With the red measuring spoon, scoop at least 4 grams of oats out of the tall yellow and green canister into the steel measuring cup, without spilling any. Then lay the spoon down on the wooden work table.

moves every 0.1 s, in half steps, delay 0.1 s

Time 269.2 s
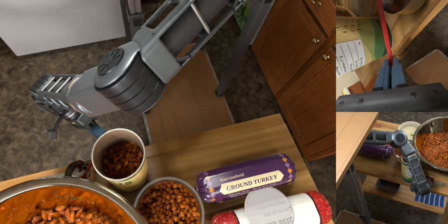C566 R455693308560571463435571529008e483593306

R497496503484500470500
R496496507484500468500
R497498505484500468500
R499496506487500475500
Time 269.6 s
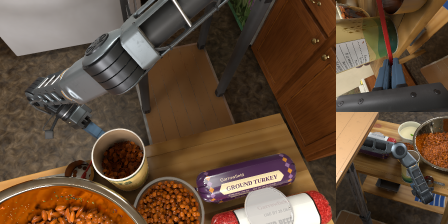C566 R454693308574551456454586521008e475601322

R499496506491502486500
R500496502495502493500
hold
hold
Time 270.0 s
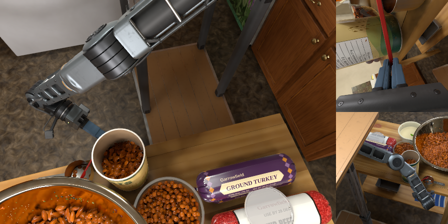C566 R453693309580537453466593515008e471609333

hold
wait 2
R503496503
hold
hold
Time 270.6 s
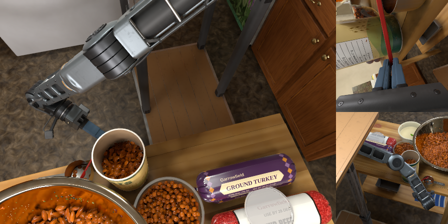C566 R454693309580537453466593515008e471608333

hold
R500496502503500505500
R499496504506500511500
R499492504508500520500
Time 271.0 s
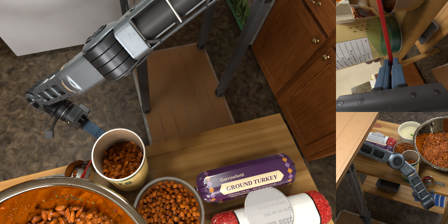C566 R453693309579540453464592517008e472608332

R499492504513498527500
R499490506516498532500
R499490506515500534500
R497490505515500534500
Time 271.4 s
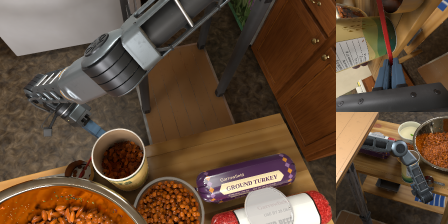C566 R453692309568560458445580525008e476597317

R497490505517498534500
R499490506517498534500
R499490504517500534500
R497490503517500534500
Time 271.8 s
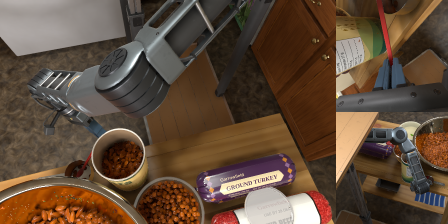C566 R452691310549581467426559534008e486588302

R497492505517500534500
R497490505515500534500
R499488504515500534500
R499480506517500534500
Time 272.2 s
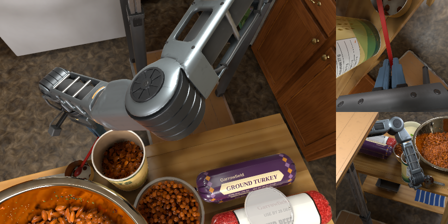C566 R451689311526594477414533539008e500583291

R496468507517500534500
R498440510514500530500
R497412514511500523500
R497398514506500511500e533438480
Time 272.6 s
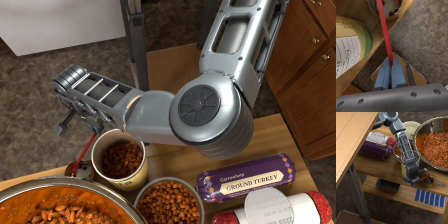C566 R451679312502599488409507542008e516579282

R499392516e510428490
R499390516502500500500
R505392515
R522394511504500499500
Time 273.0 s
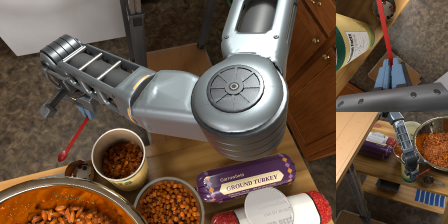C566 R450656315498600491409502542008e522564279

R545406510507500497500
R573428501507500495500
R595454496509500496500
R604474492513500495500
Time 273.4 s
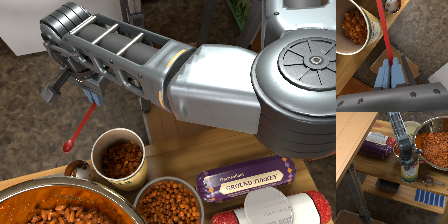C566 R462638316499600495409501542008e533551276

R603484489518500492500
R587486486525500487500
R563486485532500484500
R537486481534500483500
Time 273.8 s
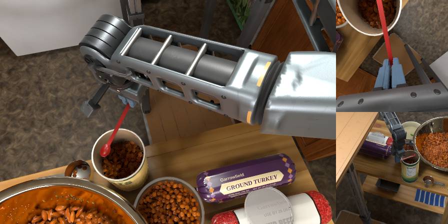C566 R482634313506599512409500542008e556549275

R516486481534500483500
R502486480534500483500
R494488478534500483500
R489492477534500483500
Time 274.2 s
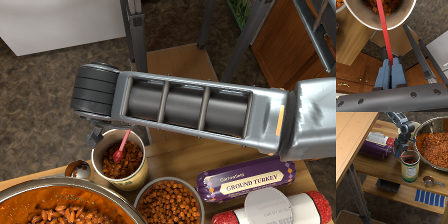C566 R486631309517591538409500542008e562554275

R485496474534500483500
R485502472532500482500
R486508470532500482500
R486518470532500484500
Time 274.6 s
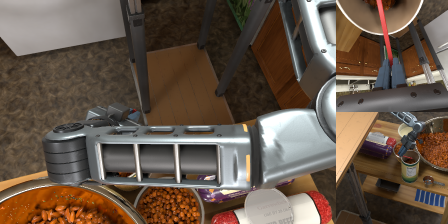C566 R483632302528575561409500542008e554563274

R485528472527500487500
R490526481518500492500
R494516490511500494500
R498508498
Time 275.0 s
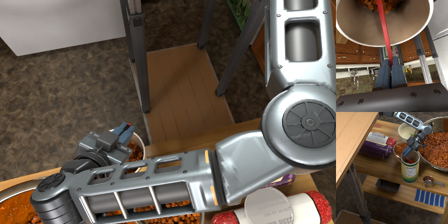C566 R480637297533559573409500541008e544574275

hold
hold
hold
R500502500
R500510500500500498500
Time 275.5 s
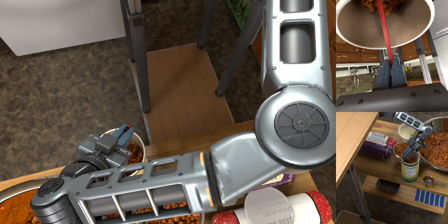C566 R480638296534558574409500541008e542575275

R498520502502500498500
R498530502504500499500
R498534502505500497500
R496536501
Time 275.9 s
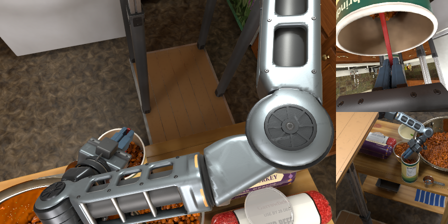C566 R480643296534556575409500541008e540579276

R496538499502500498500
R498538502500500500500
R498530502491500504500
R500522500484500509500
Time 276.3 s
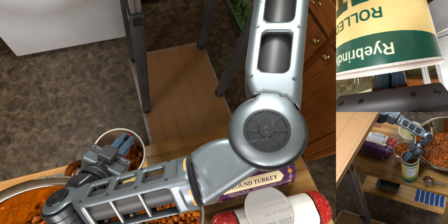C566 R479652296535554576409501541008e537585277

R500518500481500510500
R498514498482500508500
R497508495484500507500
R497502495486500507500
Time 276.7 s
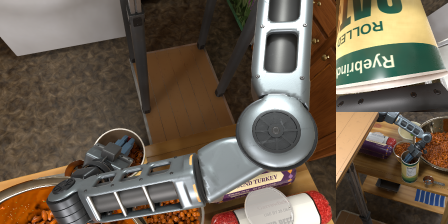C566 R478657295532566568409500542008e540583277

R498490498489500506500
R500478502491500504500
R501470504491500504500
R503468505491500504500
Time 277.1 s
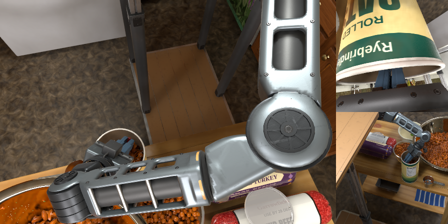C566 R478656295529572563409500542008e542580276

R503468507491500504500
R504470511491500504500
R507474516486500507500
R509476516482500508500
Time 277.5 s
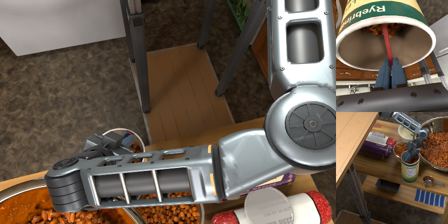C566 R479650296527577558409500542008e546574275

R510478521478500509500
R509482522475500511500
R512480529479500510500
R515476534484500509500
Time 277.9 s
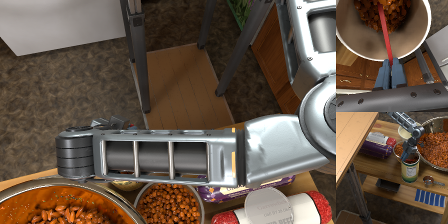C566 R481646300521587544409501542008e553566274

R518478539481500510500
R520482541477500511500
R518488541473500513500
R517494536470500514500
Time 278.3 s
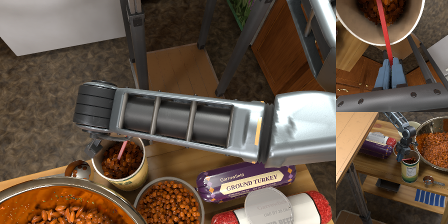C566 R484641308514594530409500542008e559557274

R514498532468500516500
R511500523468500516500
R509502516470500514500
R506502511475500511500
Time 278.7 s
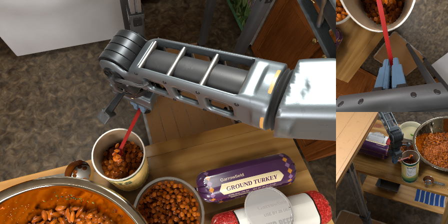C566 R487641314503600506409500542008e560549275

R502500509484500509500
R501498506490500506500
hold
R500498502498500500500
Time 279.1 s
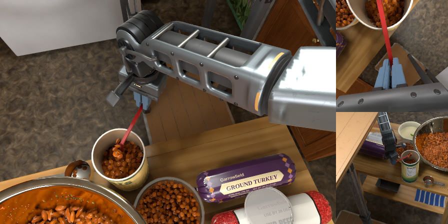C566 R488642316496600492409500542008e559548275

hold
hold
hold
R500492502
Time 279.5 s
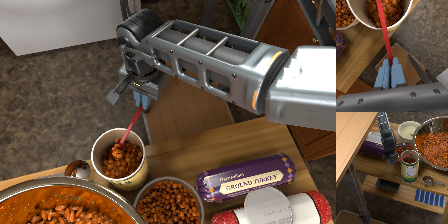C566 R488642316496600491409500542008e559548275

R499486504
R492476507
R480470508
R453476510
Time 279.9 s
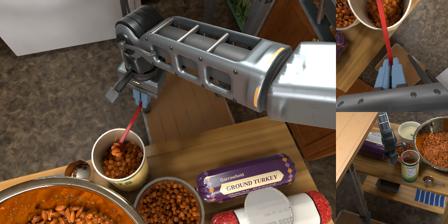C566 R487639316496600491409500542008e558547276

R428486511
R413492514
R409496515
R407502513
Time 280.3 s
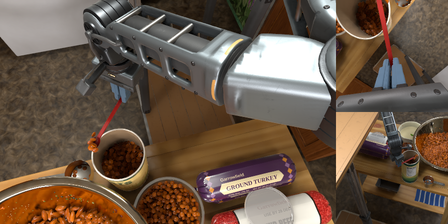C566 R473636318497600492409500542008e544547276

R410512509
R432540502
R456568495498500500500
R480580488
